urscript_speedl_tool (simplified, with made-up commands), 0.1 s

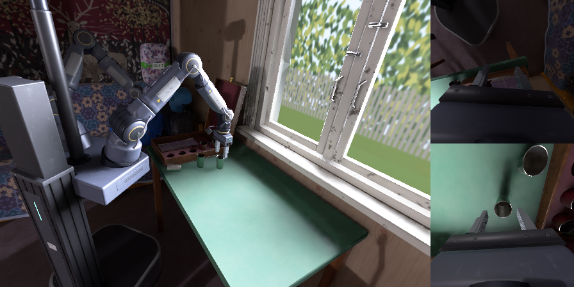R 68 571 1032, -1 100 0, -55 0 84, 65. L -406 517 1149, 0 100 0, -18 0 98, 55. Base. Camera 669, 3 45 89, 100 -6 0

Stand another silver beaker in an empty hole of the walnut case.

right: speedl(in_tool([-0.001, -0.005, 0.056, 0.00, 0.00, 0.00]), a=5)
right: rq_move(112)
left: speedl(in_tool([0.000, 0.000, 0.000, 0.00, 0.00, 0.00]), a=5)
left: rq_move(127)
set_base([0.000, 0.000, 0.00])
